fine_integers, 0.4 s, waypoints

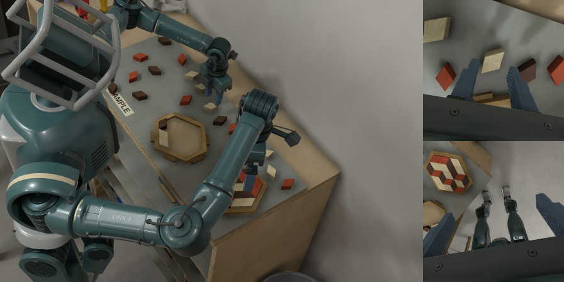R 476 -69 396, 0 0 -100, 0 -100 0, 110. L 411 448 71, 0 1 -100, 63 -78 0, 39. Base. Camera 319 -927 1527, 5 63 -77, 100 3 8
47610,-6938,39630,31414,-14,-1,11000,41077,44775,7104,-29561,-10488,-28,3923,0,0,0

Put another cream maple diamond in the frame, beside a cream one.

47617,-6937,39625,31414,-13,-4,11000,41103,44897,3762,-29595,-10381,-58,3923,-10,-7,3
